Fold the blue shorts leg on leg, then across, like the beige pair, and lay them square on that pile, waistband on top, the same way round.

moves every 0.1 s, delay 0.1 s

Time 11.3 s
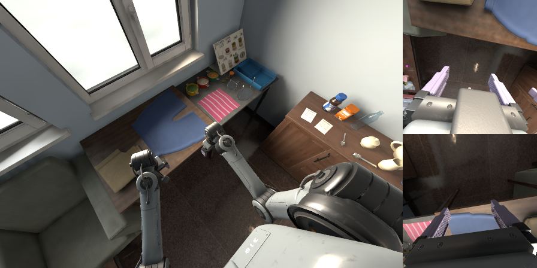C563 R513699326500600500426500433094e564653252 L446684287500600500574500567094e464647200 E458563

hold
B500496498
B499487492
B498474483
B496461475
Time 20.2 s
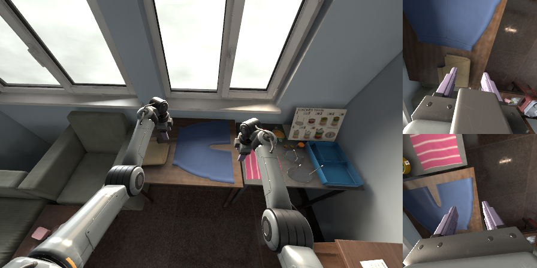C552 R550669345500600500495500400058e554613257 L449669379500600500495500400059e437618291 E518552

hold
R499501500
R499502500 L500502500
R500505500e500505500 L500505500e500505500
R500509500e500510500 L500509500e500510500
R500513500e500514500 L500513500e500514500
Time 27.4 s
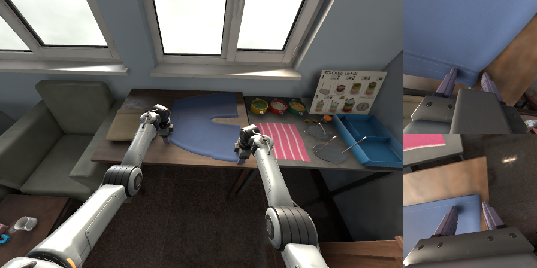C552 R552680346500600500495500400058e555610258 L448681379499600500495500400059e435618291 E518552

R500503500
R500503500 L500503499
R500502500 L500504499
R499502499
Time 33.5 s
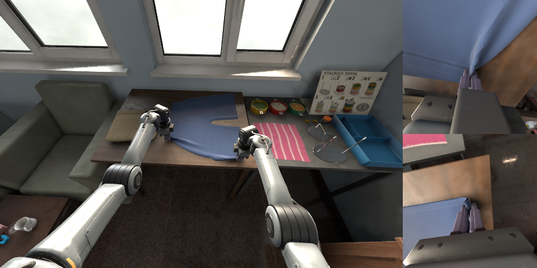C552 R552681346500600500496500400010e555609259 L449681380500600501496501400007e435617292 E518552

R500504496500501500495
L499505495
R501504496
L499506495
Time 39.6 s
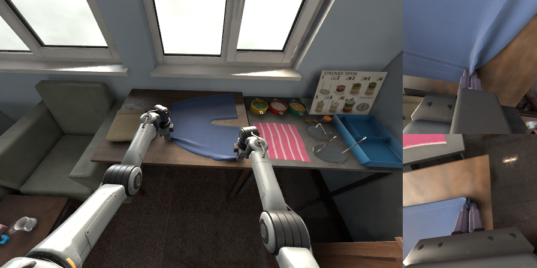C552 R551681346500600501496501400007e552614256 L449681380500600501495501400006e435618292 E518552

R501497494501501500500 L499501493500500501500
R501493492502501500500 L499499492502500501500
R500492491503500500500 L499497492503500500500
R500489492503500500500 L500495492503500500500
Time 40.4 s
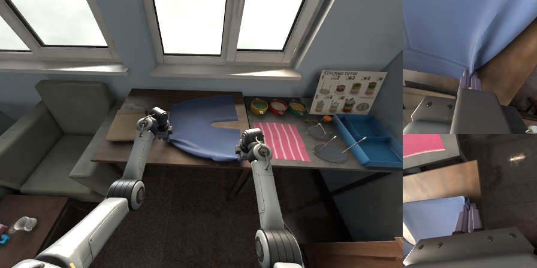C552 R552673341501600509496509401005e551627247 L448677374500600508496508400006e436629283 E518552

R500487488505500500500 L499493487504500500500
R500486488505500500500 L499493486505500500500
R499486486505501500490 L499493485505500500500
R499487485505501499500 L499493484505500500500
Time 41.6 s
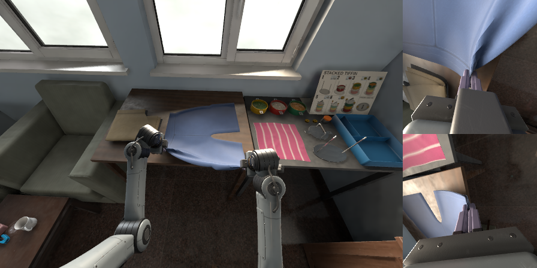C552 R550656321502594534495534406004e548646223 L447668352501595531496531405006e443648256 E518552

R499491481506500499500 L499495480505500500500
R499492482506500499500 L498495481505500500500
R500492482505500500500 L499496481505500500500
R500493482505500500500 L499497480505500500500
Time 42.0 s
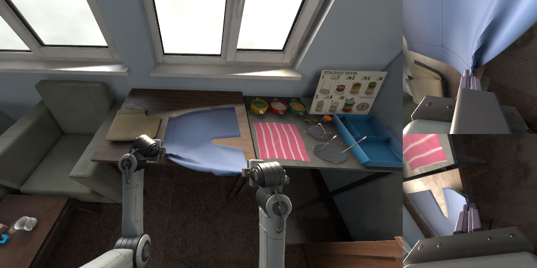C552 R550652313502590543496543410004e547651214 L447666343501592539496539408005e443652245 E518552

R499493482505500499500 L499497480505500500500
R499494482505500499500 L499497481505500500500
R500495483505500500500 L499497482505500500500
R499496484505500500500 L499498483505500499500
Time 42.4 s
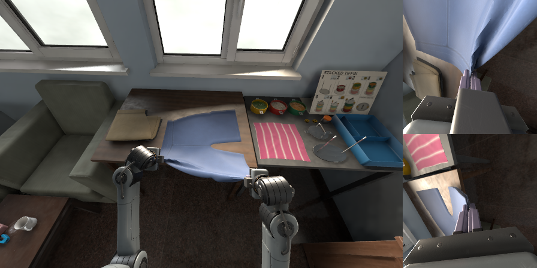C552 R550649305502587549496549413004e546654205 L447664335501589546496546411005e443655234 E518552

R499496484505501500500 L498498483505500499500
R500497484505501500500 L499499483504500500500
R500498485504500500500 L499499484504500500500
R499499487504500499500 L498499486504500500500
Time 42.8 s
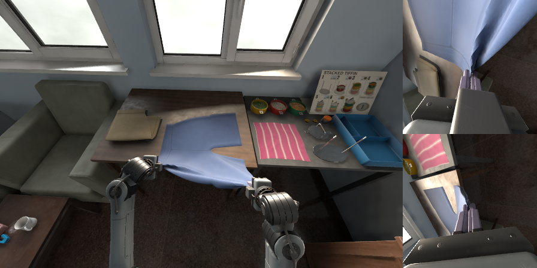C552 R549647298502583556495556417004e546656196 L446664327502586551496552414005e440656224 E518552

R499499488504500499500 L498499487504500500500
R500499488503500500500 L499499488503500500500
R500499490503500500500 L499500490502500500500
R500499494 L500500494
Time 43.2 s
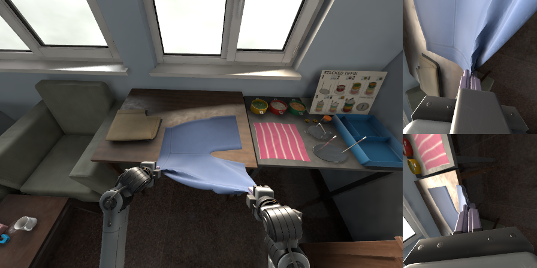C552 R549647292502580560496560420004e547657188 L446663321502583556496556417005e434657215 E518552

L500500498501500500500
hold
hold
hold
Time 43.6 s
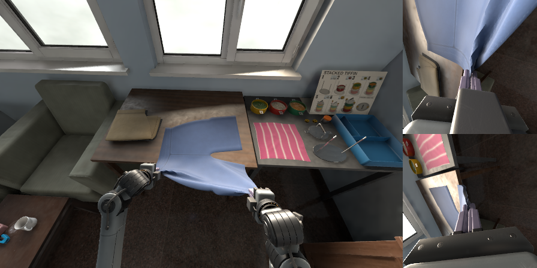C552 R549647291503579561496561421004e547657185 L446663320502583556496556418005e431656213 E518552

hold
hold
hold
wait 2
R500498496501500500500 L500499496
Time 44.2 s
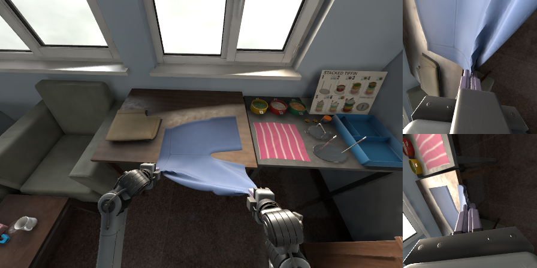C552 R549647291503579561496561421004e547657185 L446663320502583556496556418005e431656213 E518552

R500496493 L499498493
R500495491 L499497490499500500500
R500495492 L499497491
R500493494 L500496493499500500500
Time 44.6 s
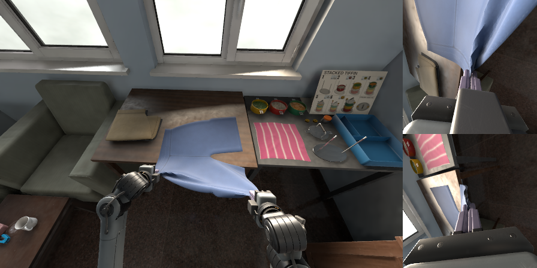C552 R549645288502579561496561421004e546657183 L446662317502583556496556417005e434656211 E518552

R499492495 L499496495499500500500
R499491497 L499494497
R500490500501500499500 L499494499
R500487505 L500493502
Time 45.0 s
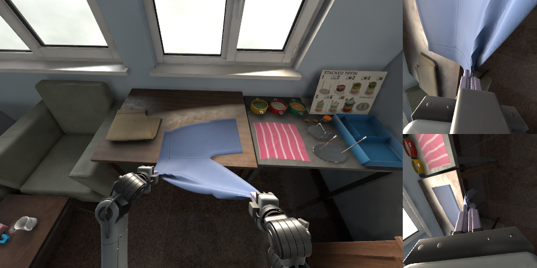C552 R549642287503579561496561421004e545657184 L446660315503584555496555416005e441655209 E518552

R501485509502500500500 L500491504
R501484513503500500500 L500490508500500500500e508500511
R500483516504500500500 L500490509e504501513
R500483517 L500490510e503501514
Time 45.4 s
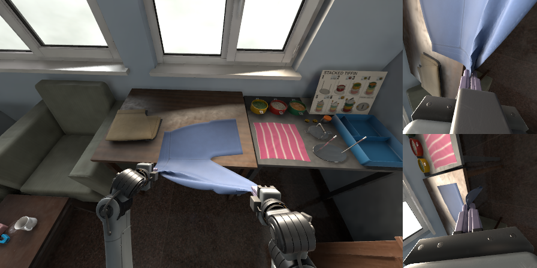C552 R549635291503577564497564423004e545656190 L446657317503584554496554416005e445655212 E518552

R501484517503500499500 L500491510
R501485519 L500491511
R501486521503501500500 L500491511
R500486523 L500491513
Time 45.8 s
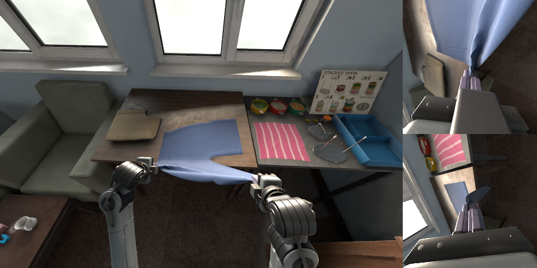C552 R549628299503574567497567426004e546655201 L446653322503584554496554416005e447655219 E518552

R500486525502500500500 L500491514
R501486526502500500500 L500492515
R501487526502500500500 L500493515
R501489527 L500494515
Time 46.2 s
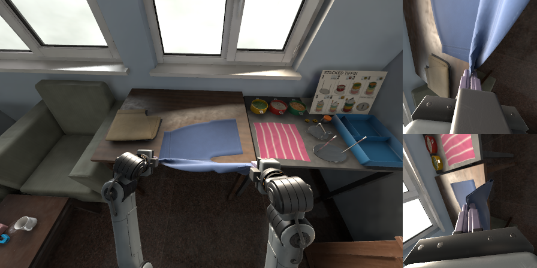C552 R549622310503573569496569427004e547651212 L446649328503584554496554416005e449655227 E518552

R500490528 L500493515
R500490530 L500493516
R501490531 L500494516500500500500
R501491532 L500495516
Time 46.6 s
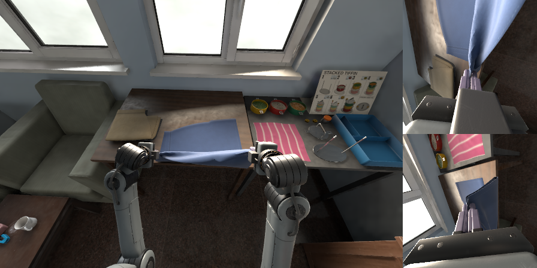C552 R549618323503572569496569428004e548646224 L446646335503584554496554416005e449654235 E518552

R501492532500500500500 L501496516
R501493530 L501496516499500500500
R501495528500500500500 L500497516
R501498526 L500499516
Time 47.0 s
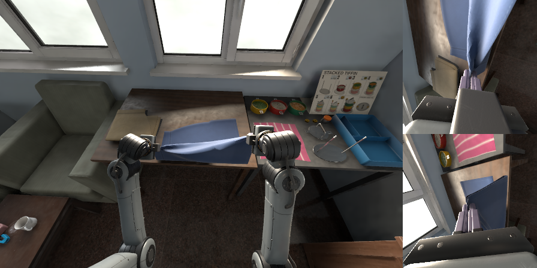C552 R549615337503573568496569427004e549639234 L446645342503585553496553415005e448652242 E518552

R500500523499500499500 L500501516499500501500
R500502521 L500503515
R501504521499500500500 L500504516499500500500
R501506520 L501506514498500500500
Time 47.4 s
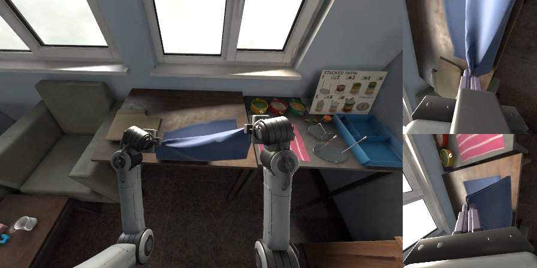C552 R549615347503574567497567426004e551634241 L446646349502586552496552415005e445651249 E518552

R500507519499500500500 L500507514498500500500
R500509517499500500500 L500509514498500500500
R501509516499500500500 L500510514
R501510515498500500500 L500510513498500500500
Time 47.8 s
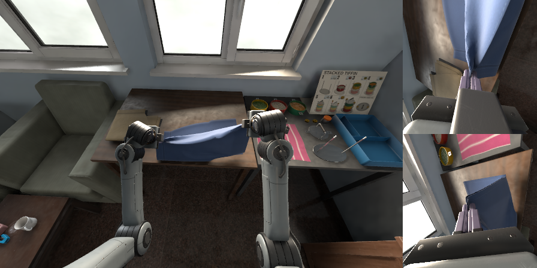C552 R549619355503575566497566425004e552630245 L447649355502587549496549413005e443649254 E518552

R501511514 L500510512498500500500
R500512512499500500500 L500510512498500500500
R500512511499500500500 L500511511498500500500
R500512510498500500500 L501511510498500500500
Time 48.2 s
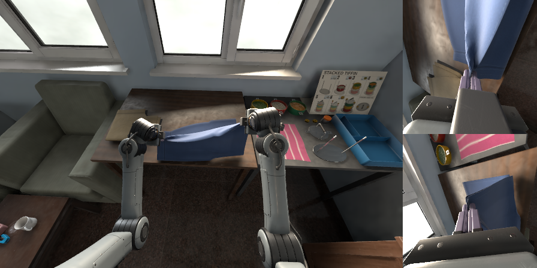C552 R550624361503577564497564423004e553627247 L447654361502589546496546411005e440648258 E518552

R501511509 L500511510498500500500
R501510507499500500500 L500510509498500500500
R500510506 L500509507498500500500
R500506503 L500505504
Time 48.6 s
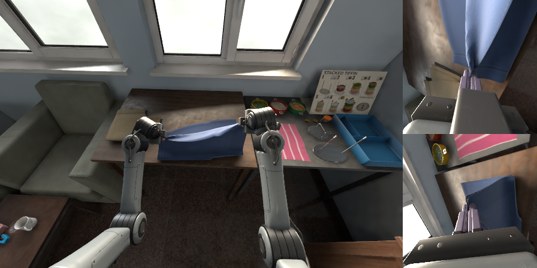C552 R550629365503578562497562422004e553625249 L447659365502590543496543410005e438646261 E518552

R500502501
hold
hold
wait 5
R502500499500501500500 L501500500 B500500501
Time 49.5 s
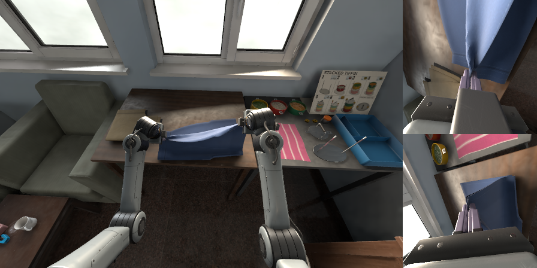C552 R550630365503578562497562422004e553625249 L447659365502591542496542410005e437646262 E518552

R503500499 L503500501500501501500 B500500502
R505500498500501500500 L505500501 B501500504
R507499496500501500500 L507500501500501500500 B501500506
R509499495500502500500 L509500502500502499500 B502499508
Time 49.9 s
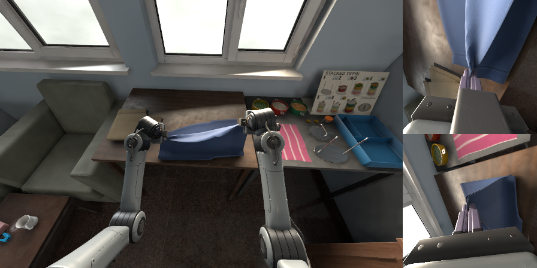C552 R551630365503579562495562422004e554625249 L448660365502591542495542410005e437645262 E518552

R511500494 L511500501500502500500 B502499510
R513500493500502500500 L513499501500502500500 B502499512
R514499492500503500500 L514499502500503500500 B502499513
R515500491500503499500 L515500502500503500500 B502499514
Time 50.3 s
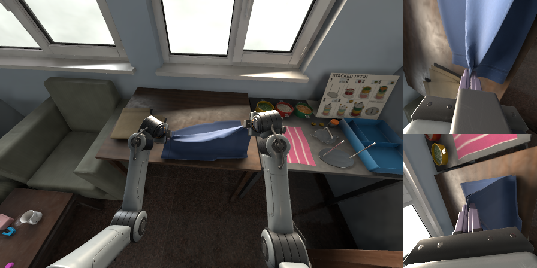C552 R556630362505579562493562422004e555627247 L454659366504591542492542410005e439645263 E518552

R518500490500504499500 L518500501500503500500 B503499516
R519500488500504500500 L519500501500504500500 B503498517
R519500487500504500500 L521500501500504500500 B503498518
R520500486500504500500 L522500500500504500500 B503499519
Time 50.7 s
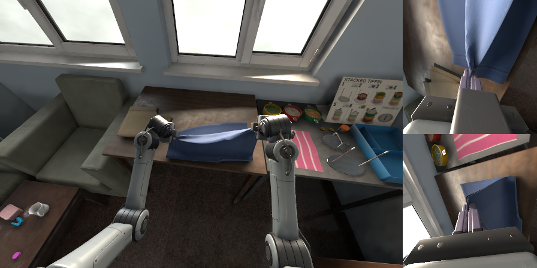C552 R564630357509578561489562422004e558630244 L462659367506591542487542410005e441644264 E518552

R521500485500504500500 L523500500500504500500 B504499521
R522500485500504500500 L523499501500505500500 B504498522
R523499484500505500500 L525499500500505500500 B504498522
R523500482500505500500 L526500498500505500500 B504498523
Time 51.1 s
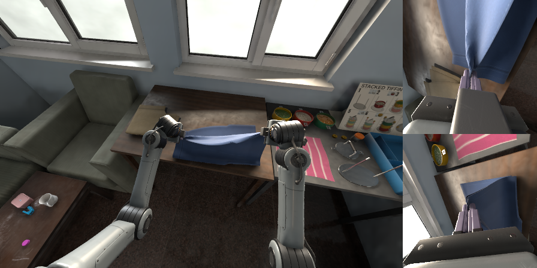C552 R573630350513578561484562423004e561633239 L472659367509591542481542411005e443643266 E518552

R523501481500505500500 L526500498500505500500 B504498523
R522500481500505500500 L525500498500505500500 B504498524
R522499481500505500500 L527500498500505500500 B504498524
R523499480499505500500 L527500497500505500500 B505498524
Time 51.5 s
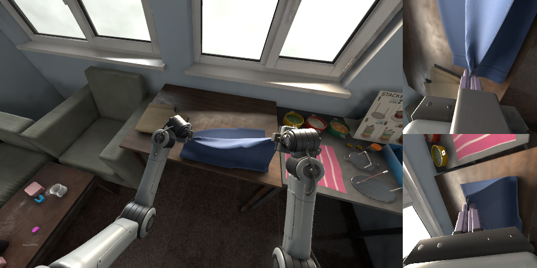C552 R583630342517578560478562425004e564637234 L483660366512591541474542413005e446641267 E518552

R522500479499505499500 L526500496500505500500 B505498524
R521500480500505499500 L526500496500505500500 B504498524
R520501479500505500500 L525500496500505500500 B504498523
R520500479500505500500 L524500495500504500500 B504498522
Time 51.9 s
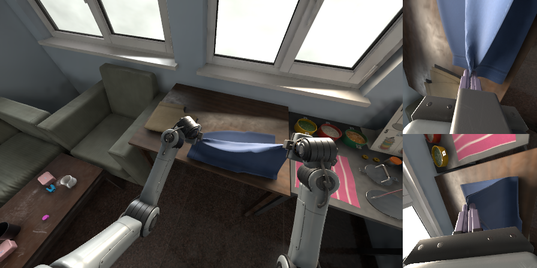C552 R593630333522579558473562426004e566640230 L495660364515591540468542415005e450640268 E518552

R519499480500505500500 L524499495500504500500 B504498522
R518499481500504500500 L524499495500505500500 B504498522
R516501481500504500500e505506488 L522500495500505500500 B503498521
R515500481500504500500e506505488 L520500494499504500500 B503498519
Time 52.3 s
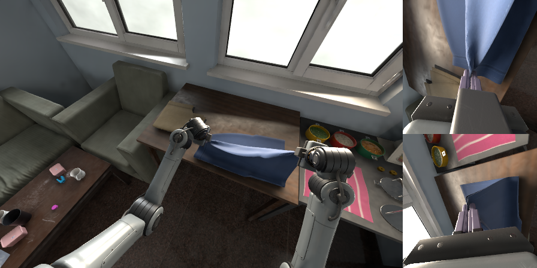C552 R601630324525579556468562428004e567643225 L506659362517590539462543418005e453638269 E518552

R514500481500504500500 L519500494499503500500 B503499518
R514500483500504500500 L519500495500503500500 B503499517
R512500485500503500500 L516500496500503500500 B503499516
R511500486500503499500 L514500495500503500500 B503499514
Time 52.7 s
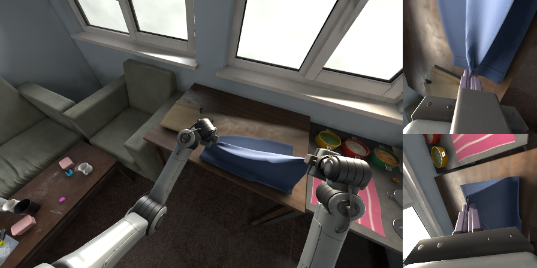C552 R607630316529579555463562430004e569645220 L514660360519591537458542420005e456637270 E518552

R510499487500503499500 L513500495500503500500 B502499513
R508500489500502500500 L512500496500503500500 B502499511
R506500491500502500500 L510500496 B502499509
R505500493500502500500 L508500497500501500500 B501499508
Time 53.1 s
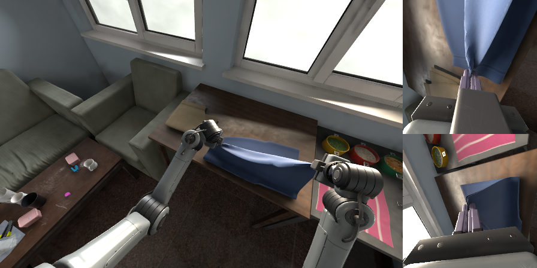C552 R611630311531579554461562432004e569646218 L519660358521591536454542422005e458636270 E518552

R505499494 L506499498500501500500 B501499506
R503500495 L504500498500501500500 B501499504
R501500497
R501500499500501500500
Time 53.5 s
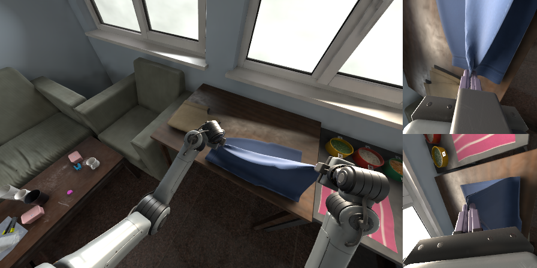C552 R613630308531579553460562432004e569647217 L522660357521591536454542422005e459635270 E518552

L500500500
R500500500
hold
hold
hold
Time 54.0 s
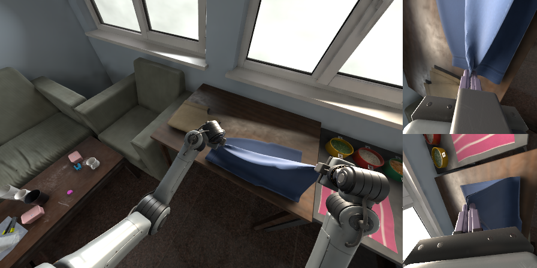C552 R613630308532579553459562433004e569647216 L522660357521591536454542422005e459635270 E518552

hold
R502503505499499501500 L501501502
R505507511497498501500 L501503504499499500500
R506509515497499502500 L501504505
R507510517497500502500 L502504505499499501500
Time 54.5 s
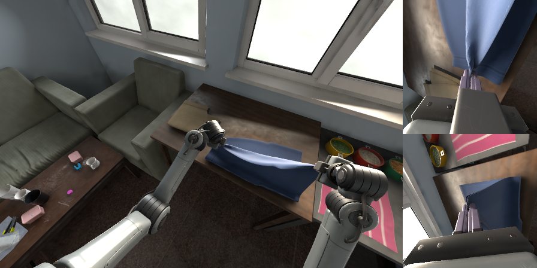C552 R614632311530580552460560431004e569646219 L522660358521591536454542422005e459635271 E518552

R507513517497500502500 L502505506498500501500
R509514518496500502500 L502505507498500501500
R509515520496500502500 L502506507499500501500
R509517521497500502500 L502506507499500501500
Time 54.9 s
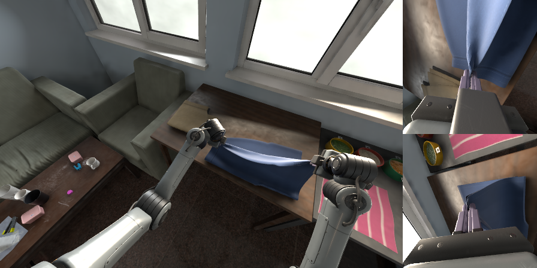C552 R617638318527584547458555427004e572643224 L523663360520592534454539420005e460632273 E518552

R508519521497500502500 L502507508
R508520521496500502500 L503508508498500501500
R510522521496500502500 L503508509
R511524522497500502500 L504508508499500501500
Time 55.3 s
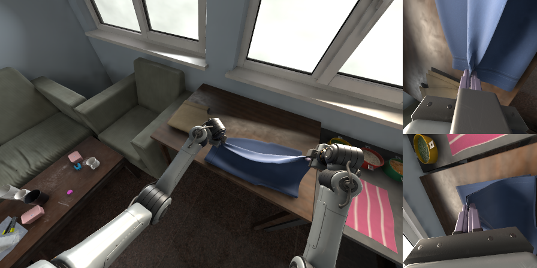C552 R620646328524587542456549424004e575638230 L524666364519593532454537420005e460629277 E518552

R509526521497500501500 L503508508499500501500
R508526520497500501500 L503509508498500501500
R508524519498500501500 L503508508
R508523518499500501500 L503507508
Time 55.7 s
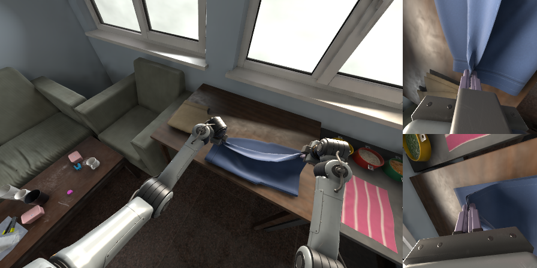C552 R625657337522590538455544422004e578631236 L526670367517594530453535419005e462624281 E518552

R507521515499500501500 L502507506
R506520514 L502507506
R506518513499500500500 L502506505
R506516511 L502505505
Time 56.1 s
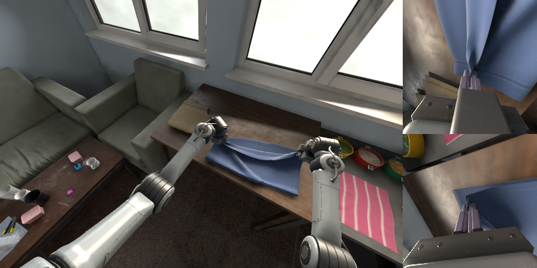C552 R628667344521591536455542421004e581625242 L527673370517594530453534419005e463620283 E518552

R505513510 L501505505
R504513508500500501500 L501505504
R504511507 L501503503
R503509506 L501502502
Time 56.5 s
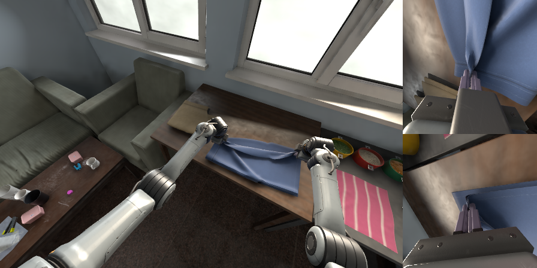C552 R630674348520591535454541421004e582617246 L528675372517594530453534419005e464617285 E518552

R502504504 L500502502
L500501501
R500500500
hold
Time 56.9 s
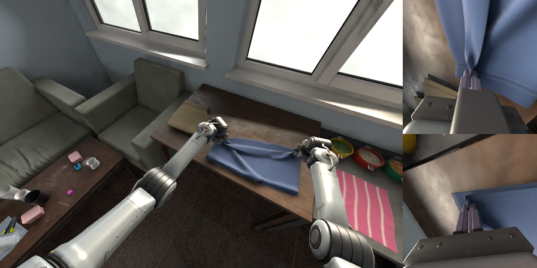C552 R631676350520591535454541421004e583613249 L528676373517594530453534419005e465616285 E518552

hold
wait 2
R501500500
hold
R501499500
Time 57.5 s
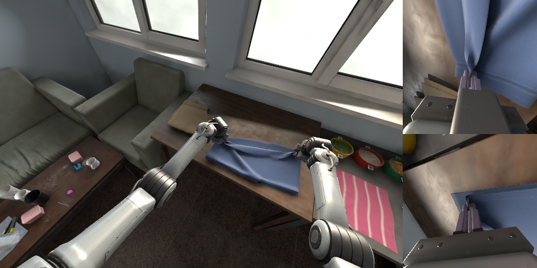C552 R631676350520591535454541421004e583613249 L528676373517594530453534419005e465616285 E518552

hold
hold
hold
E491500
E468501
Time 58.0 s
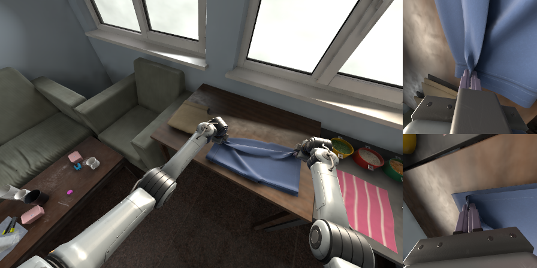C552 R631676350520591535454541421004e583613249 L528676373517594530453534419005e465616285 E518552

E435503
E406505
E391506
E396506
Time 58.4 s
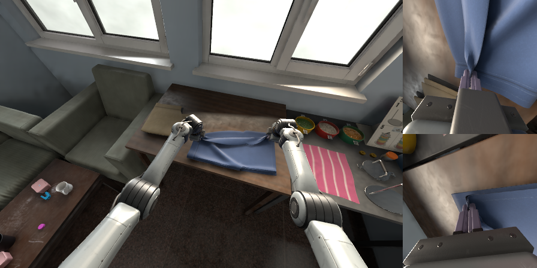C553 R592676382509591540478541411004e575613272 L486676375508594533478534409005e451615273 E502553

E420505
hold
hold
hold
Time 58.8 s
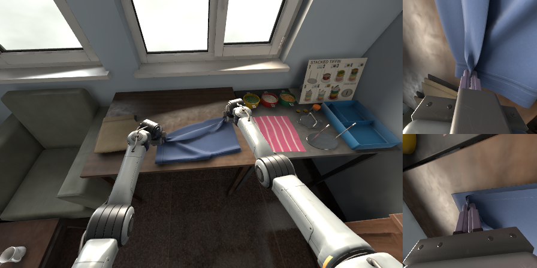C554 R538675404496591541508541409004e557612294 L440676363497594534509534407005e440615255 E483554

R500500500
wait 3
R500500500500500500518 L500500500500500500517
hold
hold
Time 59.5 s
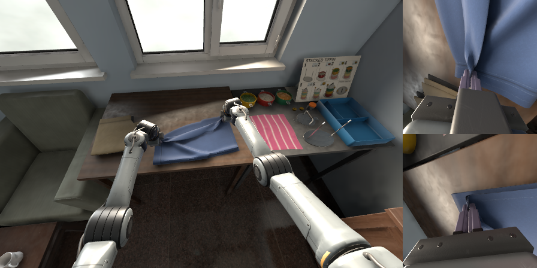C554 R536675405495591541509541409004e556612295 L439676363497594534510535407005e439615255 E482554

hold
hold
hold
R500500502501500500500 L500500501
R500500505503500500500 L500500504502500500500
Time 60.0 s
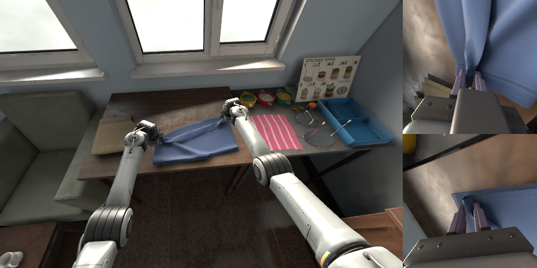C554 R536675405495591540509541409022e556612295 L439676362496594534510534407022e439615255 E482554

R500500507505500500500 L499499508504500500500
R499500509506500500500 L499499509505500501500
R499500510507500500500 L499499510506500501500
R499499511507500501500 L499500511507500501500
